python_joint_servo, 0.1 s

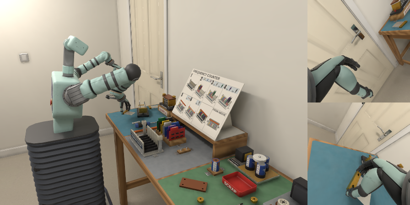R joints 116 44 -108 130 -151 57 -101, 395 8 58, 0 0 -100, 77 64 0, 51, tips 13 6 105, 18 69 105, 3 70 105. L joints 27 83 10 85 114 -94 21, 505 527 193, 0 0 -100, -99 16 0, 66, tips 13 0 105, 18 -79 105, 3 -79 105. Torso joints 210. Base. Camera -32 -1484 658, 38 87 -33, 91 -41 -2
right.servo_j([2.025, 0.761, -1.887, 2.266, -2.636, 0.999, -1.754])
right.gripper.move(0.051)
right.move_thumb(0.013, 0.006, 0.105)
right.move_index(0.018, 0.069, 0.105)
right.move_middle(0.003, 0.070, 0.105)
left.servo_j([0.476, 1.450, 0.167, 1.484, 1.985, -1.638, 0.364])
left.gripper.move(0.066)
left.move_thumb(0.013, 0.000, 0.105)
left.move_index(0.018, -0.079, 0.105)
left.move_middle(0.003, -0.079, 0.105)
torso.move(0.210)
base.move(0.000, 0.000, 0.000)

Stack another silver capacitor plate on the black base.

right.servo_j([2.163, 0.789, -1.828, 2.224, -2.389, 1.021, -1.811])
right.gripper.move(0.036)
right.move_thumb(0.014, 0.025, 0.103)
right.move_index(0.017, 0.056, 0.104)
right.move_middle(0.003, 0.063, 0.104)
left.servo_j([0.478, 1.448, 0.166, 1.481, 1.985, -1.638, 0.362])
